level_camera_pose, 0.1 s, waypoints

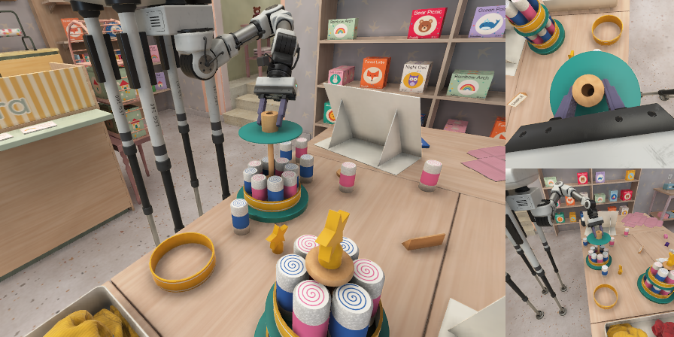R 31 247 706, -24 78 -57, -92 0 40, 45. Base. Camera 1274, -3 49 87, 100 6 0
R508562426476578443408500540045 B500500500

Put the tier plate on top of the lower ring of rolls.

R508563426476578443408500540037
